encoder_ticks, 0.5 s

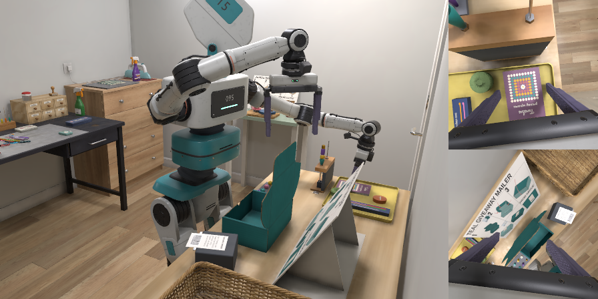R joints 120 28 -91 80 -66 104 -75, 480 -133 391, 4 3 -100, -75 -65 -5, 128. L joints 55 47 -47 58 64 -100 -166, 496 459 32, -17 -4 -98, -21 98 0, 123. Torso joints 385. Base. Camera 973 -1104 691, -58 75 -32, 79 61 2
3414,2361,1017,2958,1294,3236,1194,128,2673,2583,1518,2704,2781,907,159,123,385,0,0,2048

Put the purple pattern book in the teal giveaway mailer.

3414,2361,1017,2958,1294,3236,1194,128,2664,2575,1516,2691,2776,925,153,94,385,0,0,2048
